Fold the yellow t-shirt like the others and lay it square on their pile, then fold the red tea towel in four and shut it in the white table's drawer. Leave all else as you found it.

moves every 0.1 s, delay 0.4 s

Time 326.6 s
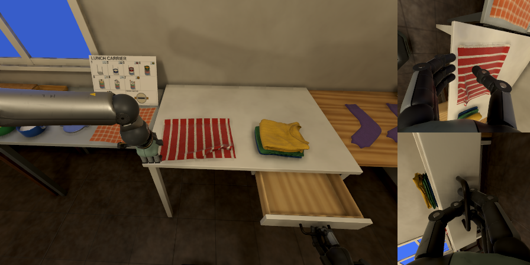C547 R617692297502538593499593462000t500501640i523498643m500511648r477499643e634595239 L456639358499591542497458591032t500526645i523476646m500476646r477476647e391546308 E502547

R500497492e501497493
R501497491
R501497491
R500497492
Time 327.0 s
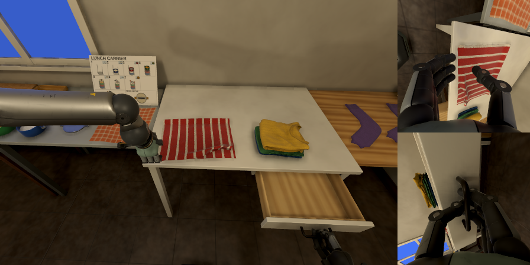C547 R617692295502538593499593462000t500501640i523498643m500511648r477499643e634596237 L456639358499591542497458591032t500526645i523476646m500476646r477476647e391546308 E502547

R500497492
R501497491t500513492
R501497491e502497493
R501497491i500494497
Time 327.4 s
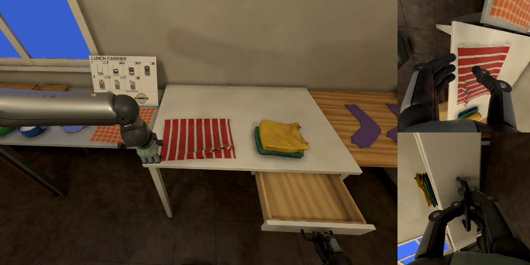C547 R617693292502538593499593462000t500501640i523498643m500511648r477499643e634596235 L456640358499591542497458591032t500526645i523476646m500476646r477476647e391546308 E502547

R501497491
R501496492
R500497492r500495498
R500497492
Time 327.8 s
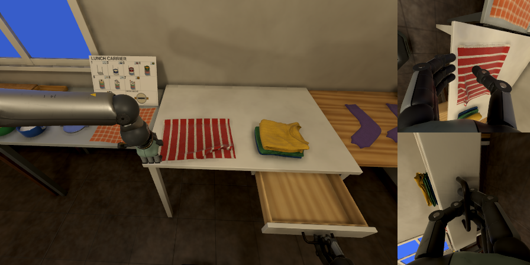C547 R617692290502538593499593462000t500501640i523498643m500511648r477499643e634596234 L456640358499591542497458591032t500526645i523476646m500476646r477476647e391546308 E502547

R500497491
R501497491500499499500t500514491
R501497491
R501496492
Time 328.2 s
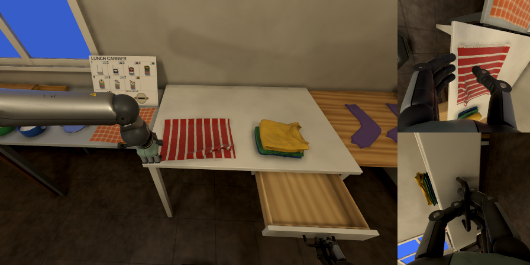C547 R617692287502538593499593462000t500501640i523497643m500511648r477499643e634596232 L456640358499591542497458591032t500526645i523476646m500476646r477476647e391546308 E502547

R501497492
R501497492r500494497
R500496491
R500496491
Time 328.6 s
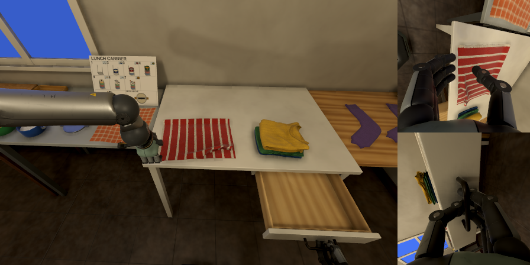C547 R617693285502538593500593462000t500502640i523497643m500511648r477499644e634596230 L456640358499591542497458591032t500526645i523476646m500476646r477476647e391546308 E502547

R501496492
R501496492
R501497492
R501497492
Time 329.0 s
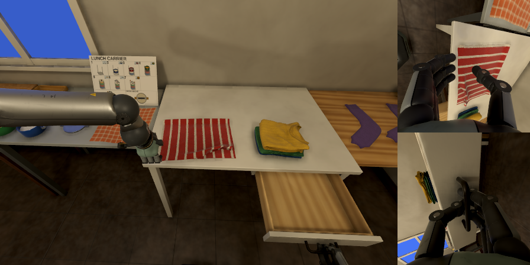C547 R616692282502538592500592462000t500502640i523498643m500511648r477499644e634596227 L456640358499591542497458591032t500526645i523476646m500476646r477476647e391546308 E502547

R500496491
R500496491
R501497492
R501497492
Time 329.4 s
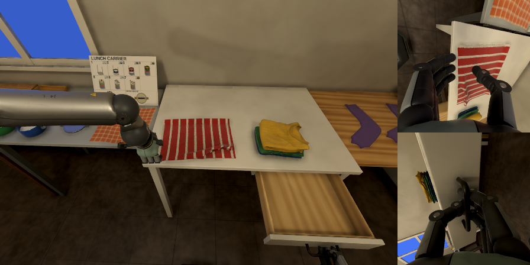C547 R617693280502538593500593462000t500502640i523498643m500511648r477498643e634596225 L456640358499591542497458591032t500526645i523476646m500476646r477476647e391546308 E502547

R501496491
R501496491
R501496492
R501496492
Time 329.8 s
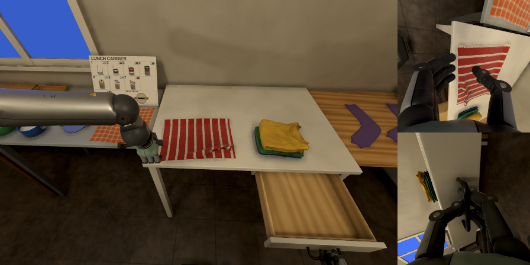C547 R616693277502538593499593462000t500502640i523497643m500511648r477498643e633596223 L456640358499591542497458591032t500526645i523476646m500476646r477476647e391546308 E502547

R501496492
R501496492
R501496492m500480492
R501496492
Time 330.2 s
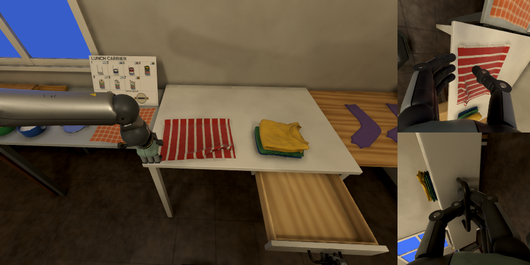C547 R616693275502538592499592462000t500502640i523498643m500511648r477498643e633596221 L456640358499591542497458591032t500526645i523476646m500476646r477476647e391546308 E502547

R501496491
R501496491
R501497492
R501496492
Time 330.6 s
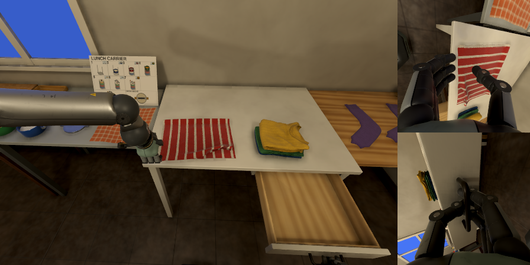C547 R616692272502538592499593462000t500502640i523498643m500511648r477498643e633596218 L456640358499591542497458591032t500526645i523476646m500476646r477476647e391546308 E502547

R500496492
R501496492
hold
hold
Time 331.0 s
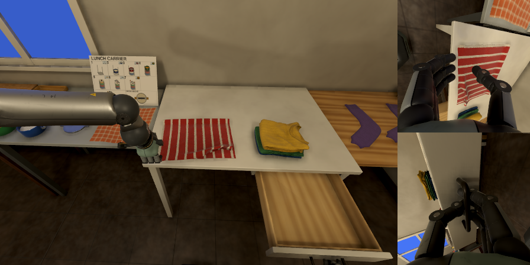C547 R616693270502538593499593462000t500502640i523498643m500511648r477498643e632596216 L456640358499591542497458591032t500526645i523476646m500476646r477476647e391546308 E502547

hold
R500497497
R500497495
R500496493
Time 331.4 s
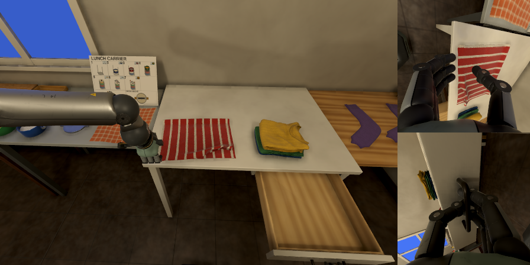C547 R616692268502538592499592462000t500502640i523498643m500511648r477498643e632596214 L456640358499591542497458591032t500526645i523476646m500476646r477476647e391546308 E502547

R500496492
R501497491
R501497491
R500496492
R500496492
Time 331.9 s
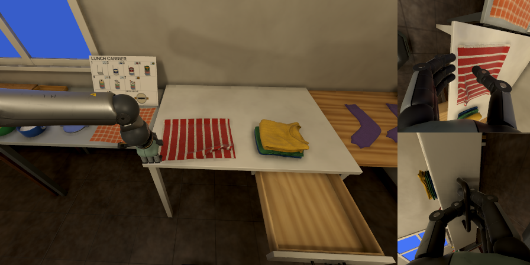C547 R616692267502538592499593462000t500502640i523498643m500511648r477498643e632596213 L456640358499591542497458591032t500526645i523476646m500476646r477476647e391546308 E502547

R500497492
R500497491
R500496492
R500496492
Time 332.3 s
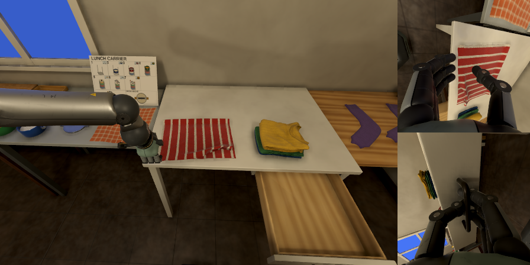C547 R616692264502538592499592462000t500502640i523498643m500511648r477498643e631596211 L456640358499591542497458591032t500526645i523476646m500476646r477476647e391546308 E502547

R500497491
R500497492
R500497491
R499499499500500500500
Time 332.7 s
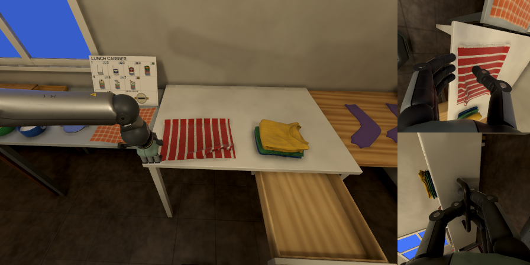C547 R616692262502538592499592462000t500502640i523498643m500511648r477498643e630596209 L456640358499591542497458591032t500526645i523476646m500476646r477476647e391546308 E502547

R500498500
hold
R500497498i500496498
hold
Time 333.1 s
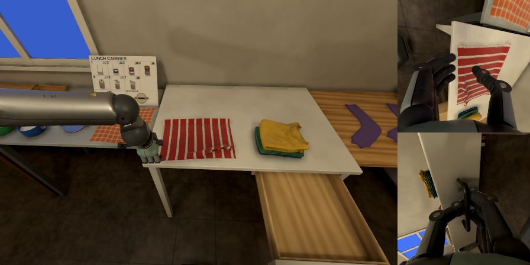C547 R616693260502538593499593462000t500502641i523498643m500511648r477498644e630596207 L456640358499591542497458591032t500526645i523476646m500476646r477476647e391546308 E502547

hold
R501496499499499499500t500510494i500497499m500485494r500497499
R501496501t500504498i500499499m500495498r500499499
R500496503t500499500i500499500m500501500r500500499e502496499
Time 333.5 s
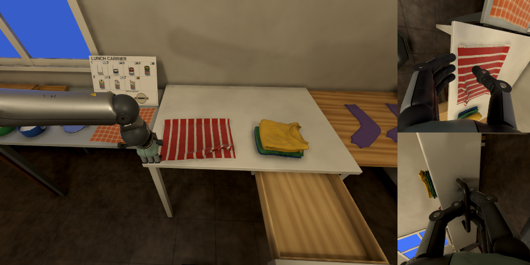C547 R616693261502537593499593463000t500502640i523496643m500511648r477497643e630596208 L456640358499591542497458591032t500526645i523476646m500476646r477476647e391546308 E502547

R500497504i500499500r500500499e501496497
Rt500499500i500500499
Rt500499500m500500499r500500499
Rt500497500i500502500m500502500r500502500
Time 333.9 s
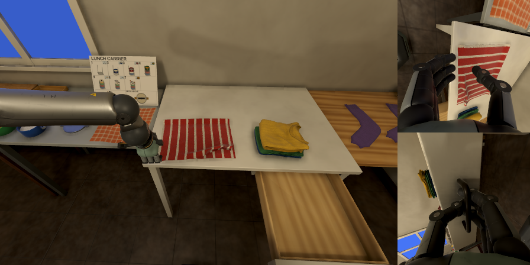C547 R616692262502538592500592462000t500501641i523498643m500513649r477498643e630595208 L456640358499591542497458591032t500526645i523476646m500476646r477476647e391546308 E502547

Rt500492501i500509501m500504499r500509501
Rt500486503i500516503m500505499r500516503
Rt500480504i500520503m500507499r500518503
Rt500473504i500517502m500509499r500516502
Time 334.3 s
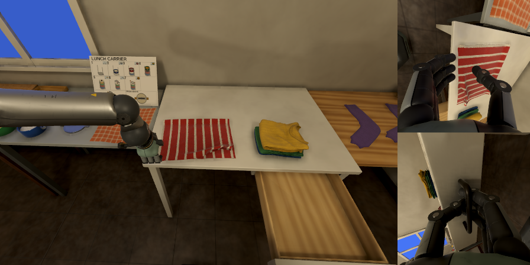C547 R617692262502538592500592462000t500499641i523500643m500514649r477500643e630595207 L456640359499591542497458591032t500526645i523476646m500476646r477476647e391547309 E502547

Rt500469503i500514501m500510499r500513501
Rt500468501i500511501m500510500r500512501
Rt500472499r500508500
Rt500479499m500503500
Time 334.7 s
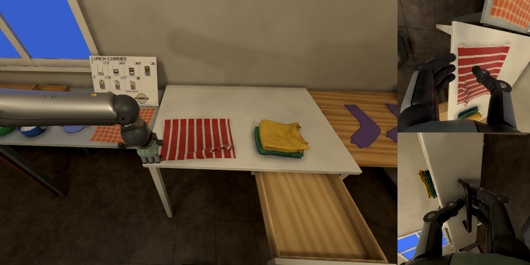C547 R617692262502538592500592462013t500489642i523517646m500520647r477516646e631594207 L456640359499591542497458591032t500526645i523476646m500476646r477476647e391547309 E502547

Ri500502500
Rt500493501
Rt500499502
Rt500510502
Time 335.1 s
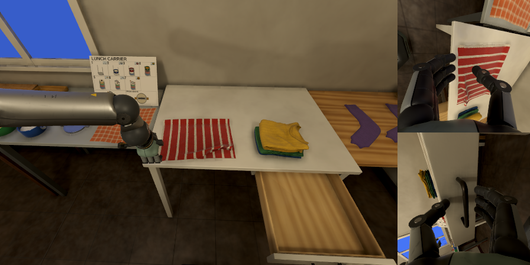C547 R617692262502538592500592462052t500460643i523529647m500530647r477529647e631594207 L456640359499591542497458591032t500526645i523476646m500476646r477476647e391547309 E502547

Rt500513502
R499500500500500500500t500514501
Rt500513500
Rt500514499
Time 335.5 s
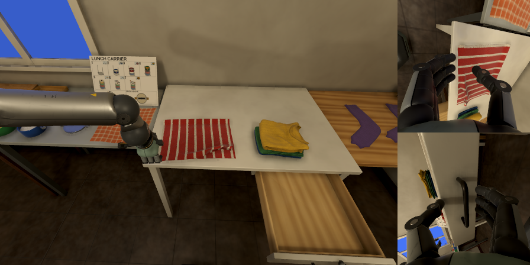C547 R617692263502538592500592462060t500453644i523530647m500531647r477530646e631594207 L456640359499591542497458591032t500526645i523476646m500476646r477476647e391547309 E502547

Rt500515499
Rt500516498
Rt500517498
Rt500518497
Rt500519497
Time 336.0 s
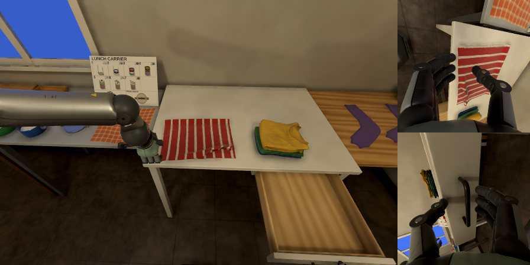C547 R617691263502537593500593463053t500460646i523530647m500531647r477530646e631595207 L456640359499591542497458591032t500526645i523476646m500476646r477476647e392547309 E502547

Rt500520497
Rt500521496e501498497
Rt500522496e499496490
Rt500523495e498494486
Rt500523495e497494484
Rt500524495e496494483
Rt500525494e494495482
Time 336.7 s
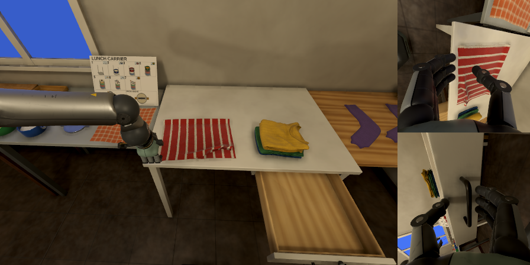C547 R617690263502536593500593464051t500462646i523530647m500531647r477530646e631594207 L456640359499591542497458591032t500526645i523476646m500476646r477476647e392546309 E502547

R498506498t500525494e494495483
Rt500526493e493495483
Rt500526493e492495482
Rt500527493e490495481
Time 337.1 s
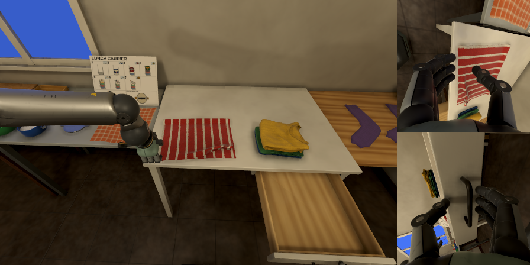C547 R617690263502535593500594465049t500463646i523530647m500531647r477530646e629592200 L456640359499591542497458591032t500526645i523476646m500476646r477476647e392547309 E502547

R499507498t500527493e489496481
Rt500528493e488497481
Rt500528492e487497481
Rt500528492e486498482
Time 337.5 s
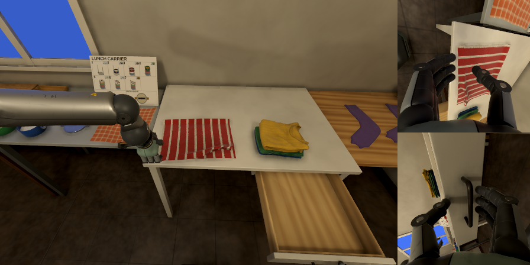C547 R617690264502535594500594465048t500464645i523530647m500531647r477530646e625590192 L456640359499591542497458591032t500526645i523476646m500476646r477476647e392547309 E502547

R499508497496500500500t500529492e485498482
R499508497e484499483
R499508497496500500500t500529491e483500484
R500508497t500529491e481501484
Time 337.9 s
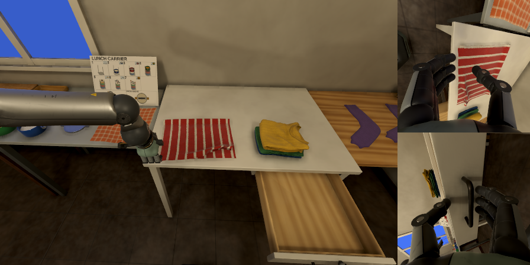C547 R617690264502535594499594465047t500465645i523530647m500531647r477530646e620589183 L456640359499591542497458591032t500526645i523476646m500476646r477476647e392547309 E502547

Rt500529491e480502485
Rt500529491e481503487
R500509496496500500500t500529491e480504488
Rt500529491e478506489
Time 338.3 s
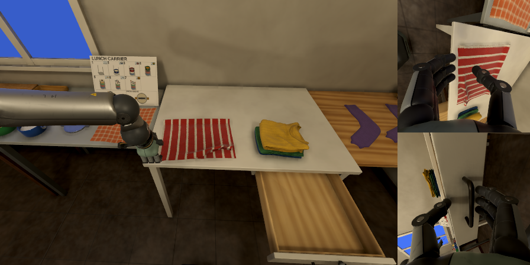C547 R617690264502535594500594465047t500466645i523530647m500531647r477530646e612589175 L456640359499591542497458591032t500526645i523476646m500476646r477476647e392547309 E502547

R501509495e478506490 Lt500501500i500499500m500499500r500499500
R501509493e485504493 Lt500504500i500496500m500496500r500496500
R500509490e494500496 L502499500499501500500t500506500i500494500m500494500r500494500
R500508485496501500500t500529491 L503498500499502501500
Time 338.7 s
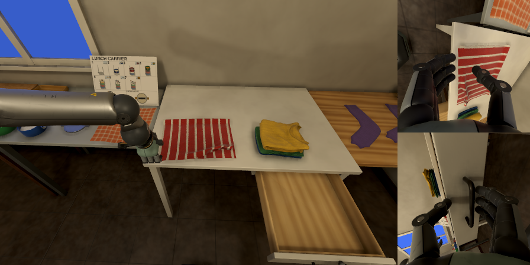C547 R617689264502535594500594465046t500467645i523530647m500531647r477530646e603591169 L456640359499591542497458591032t500526645i523476646m500476646r477476647e392547309 E502547

R500507480 L503497499499503501500
R500505476e483496490 L503497499498504501500
R501502475e468501486 L503497500497505502500i500499500
R501494483497500500500t500512496e463503487 L504497500497505502500
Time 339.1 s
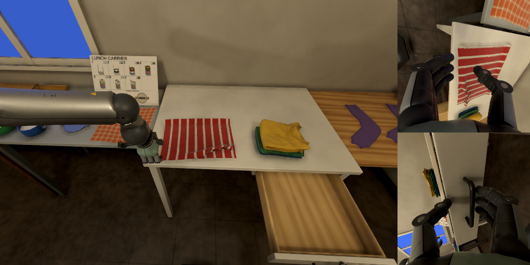C547 R617689263501535594500594465046t500467645i523530647m500531647r477530646e597592166 L457640359499591541498459591040t500529645i523472647m500472647r477472647e392546309 E502547

R501485492497500500500t500485505e466501489 L504498500497505501500
R500477497496500500500t500478507e465500491 L504498501497506501500
R501469500495500500500t500481505e462499491 L504498502497506502500
R501462501494500500500e465499493 L505498501497506502500
